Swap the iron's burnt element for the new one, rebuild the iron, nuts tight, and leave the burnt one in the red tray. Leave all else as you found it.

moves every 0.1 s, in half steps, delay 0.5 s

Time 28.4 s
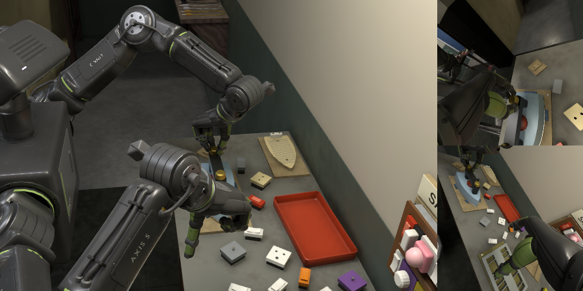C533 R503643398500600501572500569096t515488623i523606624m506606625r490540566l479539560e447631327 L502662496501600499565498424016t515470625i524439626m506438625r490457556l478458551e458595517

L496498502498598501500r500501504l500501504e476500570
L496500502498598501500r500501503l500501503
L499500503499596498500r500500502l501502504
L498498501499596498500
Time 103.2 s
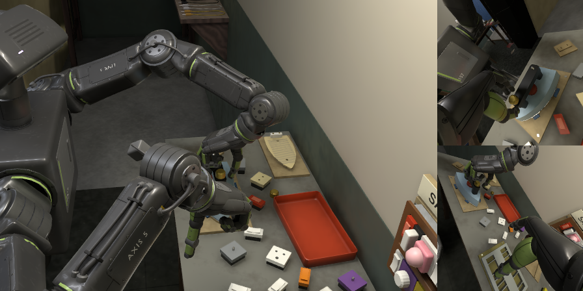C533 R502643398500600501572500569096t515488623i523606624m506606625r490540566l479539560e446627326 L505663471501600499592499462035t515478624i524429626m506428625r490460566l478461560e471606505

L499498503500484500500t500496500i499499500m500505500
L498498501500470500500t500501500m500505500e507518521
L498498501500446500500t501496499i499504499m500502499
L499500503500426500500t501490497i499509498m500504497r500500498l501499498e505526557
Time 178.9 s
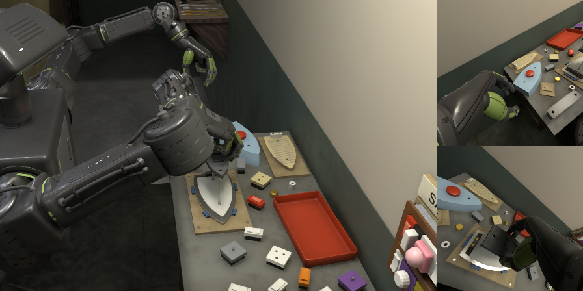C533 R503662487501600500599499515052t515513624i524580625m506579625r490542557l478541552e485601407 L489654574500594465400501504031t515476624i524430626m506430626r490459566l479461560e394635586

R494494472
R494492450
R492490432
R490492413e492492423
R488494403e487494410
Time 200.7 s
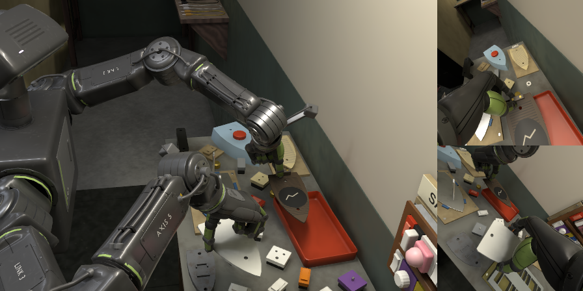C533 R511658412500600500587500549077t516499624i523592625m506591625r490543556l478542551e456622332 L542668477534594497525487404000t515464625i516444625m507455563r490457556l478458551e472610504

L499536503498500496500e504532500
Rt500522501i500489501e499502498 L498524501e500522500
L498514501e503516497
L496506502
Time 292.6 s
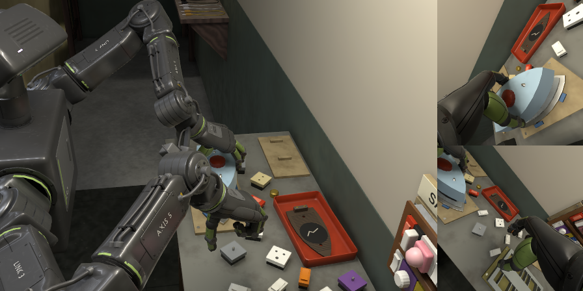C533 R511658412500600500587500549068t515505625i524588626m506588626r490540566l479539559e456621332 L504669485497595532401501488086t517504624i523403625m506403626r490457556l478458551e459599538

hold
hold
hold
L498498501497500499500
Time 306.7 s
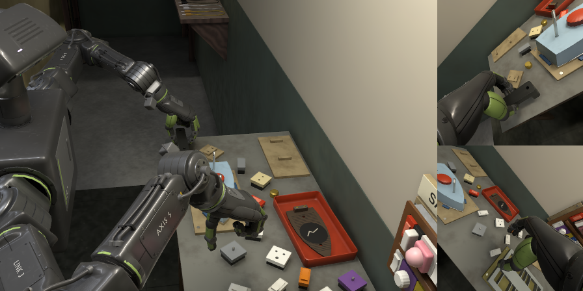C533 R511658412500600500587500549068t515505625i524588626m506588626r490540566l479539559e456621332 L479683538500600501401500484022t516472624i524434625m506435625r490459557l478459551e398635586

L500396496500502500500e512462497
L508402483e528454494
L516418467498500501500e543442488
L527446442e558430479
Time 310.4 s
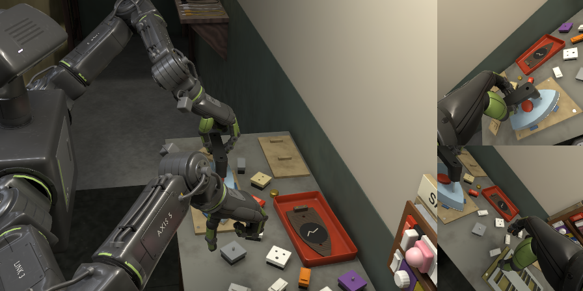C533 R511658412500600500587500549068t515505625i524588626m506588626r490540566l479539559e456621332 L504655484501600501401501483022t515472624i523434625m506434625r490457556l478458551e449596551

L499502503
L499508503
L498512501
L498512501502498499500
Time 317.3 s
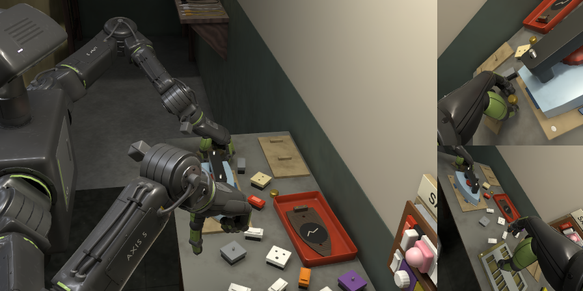C533 R503643398500600500572500569068t515505625i524588626m506588626r490540566l479539559e445626326 L504691521501600501401501488025t515473625i524433626m506433626r490460566l479461560e433623577

Lt501487496i499504498m500505497r500500497l501500497
Lt501485496i499506498m500506497
Lt501487496r500500497l501499497
Lt501487496i499507498m500507497r500500497l501500497
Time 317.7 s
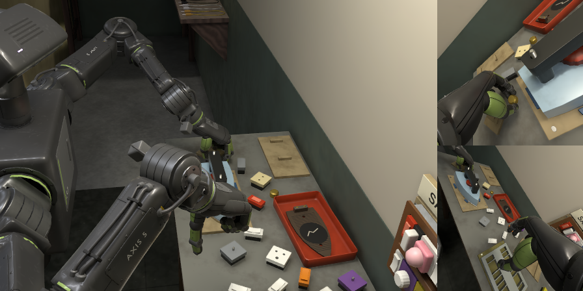C533 R503643398500600500572500569068t515505625i524588626m506588626r490540566l479539559e445626326 L504691521501600501401501488017t515471625i524438626m506438626r490460566l479461560e433623577

Ll500500498
Lr500500497l500500498
hold
Lr500499497l500499498
hold
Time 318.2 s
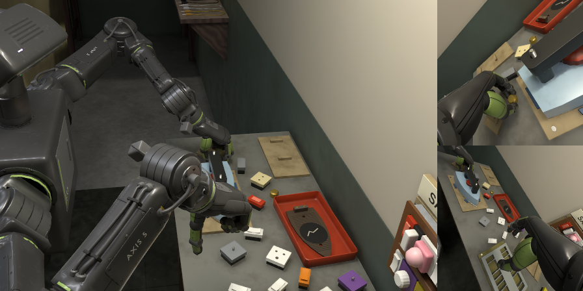C533 R503643398500600500572500569068t515505625i524588626m506588626r490540566l479539559e445626326 L504691521501600501401501488016t515469624i524438625m506438625r490460563l479461557e433623577

hold
L498484501r500499498l500499498
L498468501
L498444501
L500422500i498507498r499499499l500499499
L500404500e482458495
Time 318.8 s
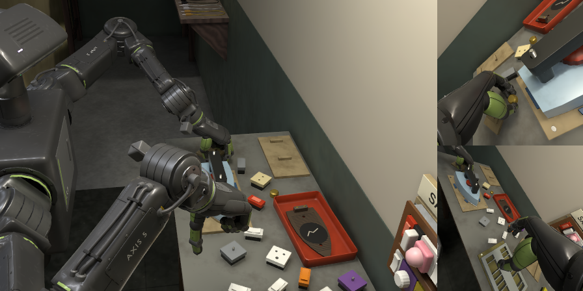C533 R503643398500600500572500569068t515505625i524588626m506588626r490540566l479539559e445626326 L504691521501600501401501488015t515469624i524438625m506438625r490459558l479460553e433623577

L499396498498496501500
L499406487500484500500
L500426474501466502500
L503454457501442502500
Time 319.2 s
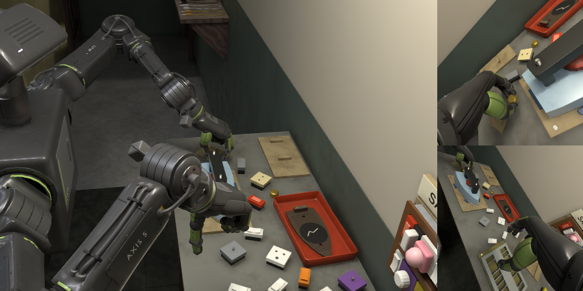C533 R503643398500600500572500569068t515505625i524588626m506588626r490540566l479539559e445626326 L504684521501600501401501488015t515469624i524438625m506438625r490458556l478459551e431620577

L503476442500420500500e582428407
L503490431500408500500e592432381
L504496429500402500500e592448366
L503500427500400500500e580466360
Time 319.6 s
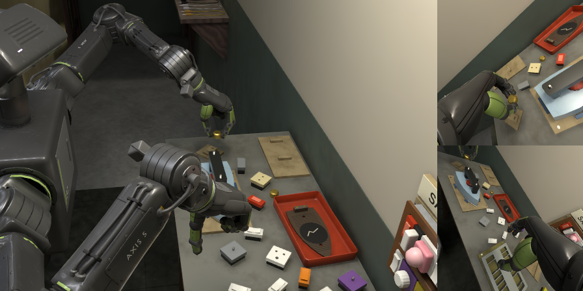C533 R503643398500600500572500569068t515505625i524588626m506588626r490540566l479539559e445626326 L504661519501600500402501480016t515469624i524438625m506438625r490458556l478458551e431609573

L501500428501398502500e563472354
L502498429500398500500e551488362
L502496429501398497500e541504375
L502498429500402500500
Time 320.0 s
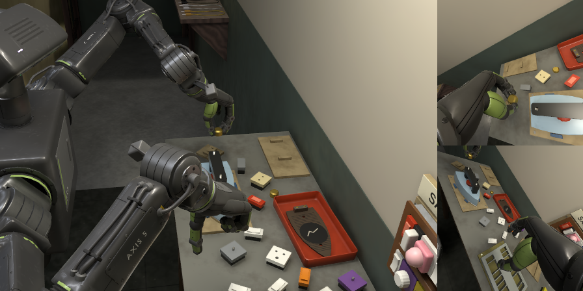C533 R503643398500600500572500569068t515505625i524588626m506588626r490540566l479539559e445626326 L504657505500600499432500427016t515469624i524438625m506438625r490458556l478458551e450595549

L502498434500408500500
L500500445500422500500e511514415
L500502461499442498500e485484406
L500506476498464496500e480482430
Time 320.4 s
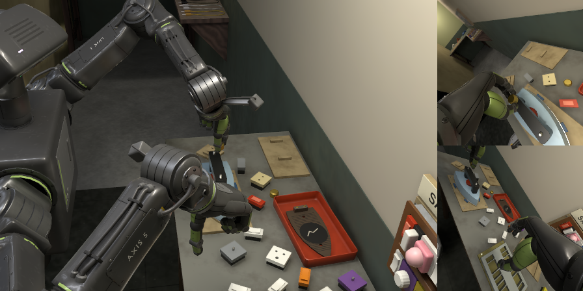C533 R503643398500600500572500569068t515505625i524588626m506589626r490540566l479539559e445626326 L505657488501600500503500400016t515469624i524438625m506438625r490458556l478458551e461592519

L499512487497482499500e491496460
Le497502484
L499502503
hold
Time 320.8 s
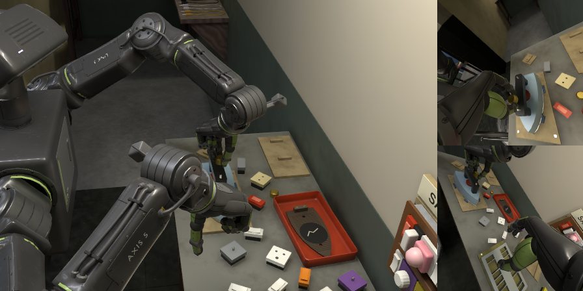C533 R503643398500600500572500569068t515505625i524588626m506588626r490540566l479539559e445626326 L505658474500600500562500421016t515469624i524438625m506438625r490458556l478458551e464595499

hold
hold
hold
hold
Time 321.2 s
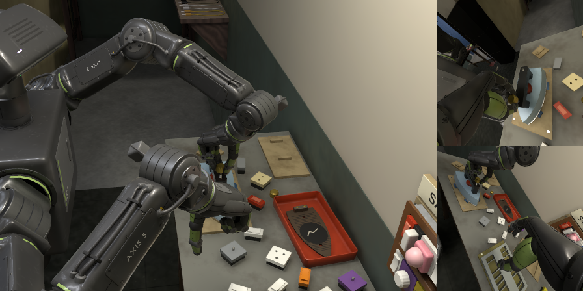C533 R503643398500600500572500569068t515505625i524588626m506588626r490540566l479539559e445626326 L506660471501600499571499429016t515469624i524438625m506438625r490458556l478458551e463594494

L497498503
hold
L496498502m499506498r500499500
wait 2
L498502501
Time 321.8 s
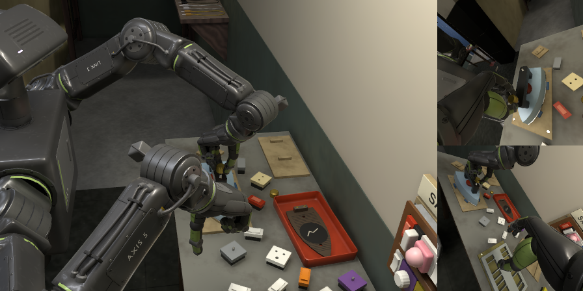C533 R503643398500600500572500569068t515505625i524588626m506588626r490540566l479539559e445626326 L506660472501600499570499429016t515469624i524438625m506438625r490458556l478458551e463594494

L497508499
L497508499
L498506501
L498506501e499500492
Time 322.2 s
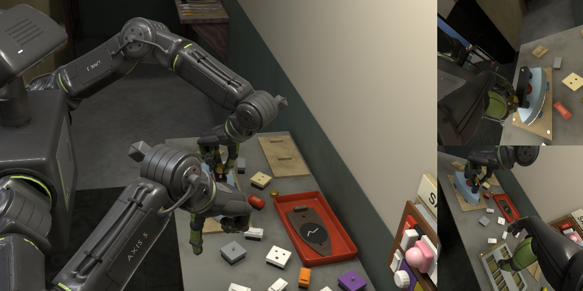C533 R503643398500600500572500569068t515505625i524588626m506588626r490540566l479539559e445626326 L505660472501600499570499429015t515469624i524438626m506438625r490457556l478458550e463594494

L498506501
hold
hold
L496498502
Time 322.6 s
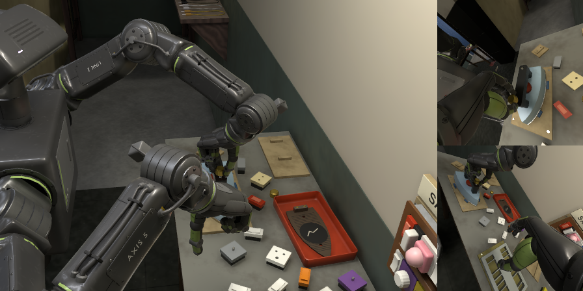C533 R503643398500600500572500569068t515505625i524588626m506588626r490540566l479539559e445626326 L505662471501600499570499429015t515469624i524438626m506438625r490457556l478458550e463595494

Lt500487497
hold
L498500501
L498502501
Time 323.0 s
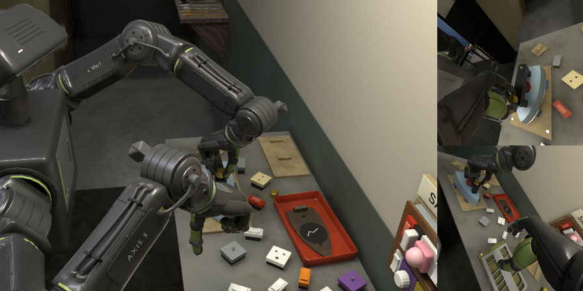C533 R503643398500600500572500569068t515505625i524588626m506588626r490540566l479539559e445626326 L506663471501600499570499429015t515469624i524438626m506438626r490457556l478458550e463595493

hold
hold
L496502502499512498500t500486495i499508497
L496502502499530498500t500485495i499509497m500507497e499496513
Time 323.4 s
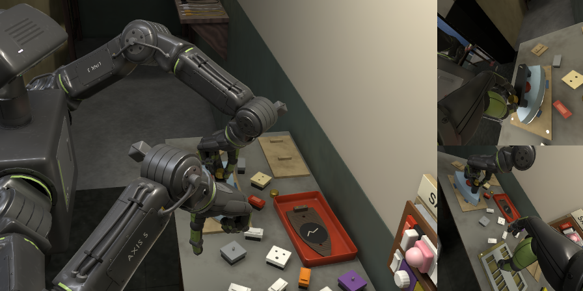C533 R503643398500600500572500569068t515505625i524588626m506588626r490540566l479539559e445626326 L505663471501600499570499429015t515469625i524438626m506438626r490457556l478458550e463595493

L496502502500554500500e506502533
L496502502500576500500t500484495e510506548
L496502502500592500500e516512565
L496500502500598500500e518522575
L496500502500602500500
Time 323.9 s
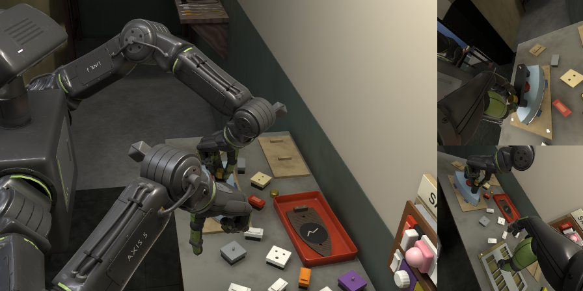C533 R503643398500600500572500569068t515505625i524588626m506588626r490540566l479539559e445626326 L505663471502600499563498422015t515469624i524439625m506439625r490457556l478458550e463594494

L496500502499604498500
L496500502500604500500
L497500503500604500500e488506582
L497500503500602500500
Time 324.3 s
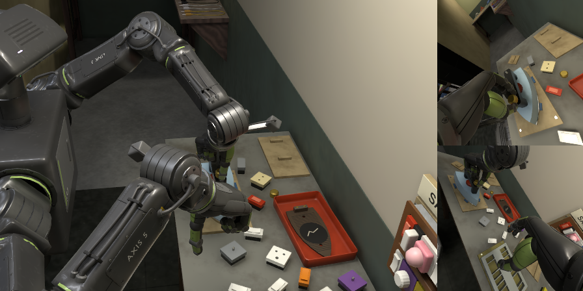C533 R503643398500600500572499569068t515505625i524588626m506588626r490540566l479539559e445626326 L505663471501600499504499400015t515469624i524439625m506439625r490457556l478458550e466596508

L498500505500602500500
L498500505500602500500e472524595
L498500505500602500500
L498500505500602500500
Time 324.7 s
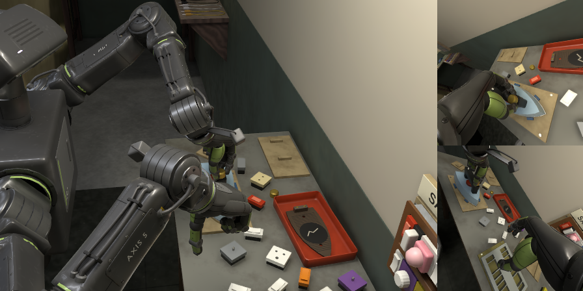C533 R503643398500600500572499569068t515505625i524588626m506589626r490540566l479539559e445626326 L505663472501600499440500420015t514469624i524439625m506439625r490457556l478458550e463595519

L500500504500600500500e475550577
L500500504499594498500
L501500506497586499500
L501500506498582501500
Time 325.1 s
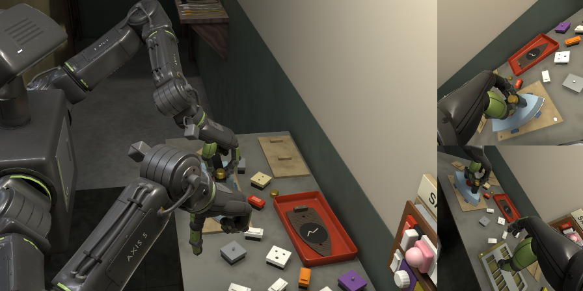C533 R503643398500600500572499569068t515505625i524588626m506588626r490540566l479539559e445626326 L505663472500600500400500493015t514469624i524439625m506439625r490457556l478458550e457601544

L502500504500582500500e514566516
L503500503500584500500e530590500
L502500504500588500500e541592480
L501500502501598502500
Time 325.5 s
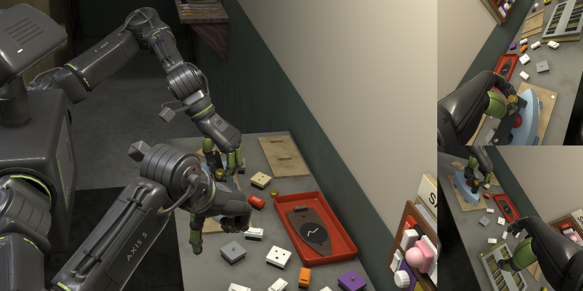C533 R503643398500600500572499569068t515505625i524588626m506588626r490540566l479539559e445626326 L506663472501600500416501554015t514469624i524439625m506439625r490457556l478458550e454609555

L501500502499602503500
L501500502498602501500
L500500500498604501500t502484495e551508417
L500500500501604502500
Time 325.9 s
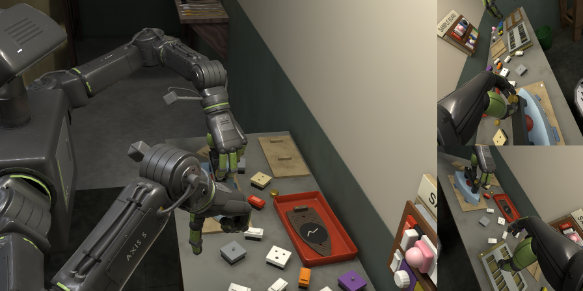C533 R503643398500600500572500569068t515505625i524588626m506588626r490540566l479539559e445626326 L506663473501600500471500596015t514469624i525439625m506438625r490457556l478458550e458628558

L500500500501604502500m500507498e539480404
L497500499500602500500i498509497e530456408
L497500499500592500500e518448418
L497500499500584500500e506436425
